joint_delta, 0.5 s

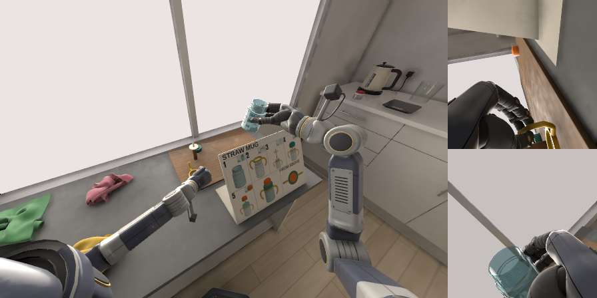R joints 15 49 -19 102 54 -68 67, 562 -16 400, 11 97 -20, 99 -11 2, 53, tips 16 14 124, 20 82 126, 4 82 125, -12 80 121, -27 78 109. L joints 74 40 -105 106 -10 -37 -12, 556 203 65, 73 44 -52, -56 82 -9, 3, tips 15 -37 124, 24 -55 126, 7 -55 125, -10 -40 61, -21 -40 55. Torso joints 534. Base. Head 10 40. Camera 117 15 625, 75 13 -65, 17 -99 0

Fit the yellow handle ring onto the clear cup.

R500500500500500500500485t501524496i499486499m500492499r500499500l500500500 L446577572573604406481497t500492498i499505498m500504498r500499496l500500497 B500500500 E499500
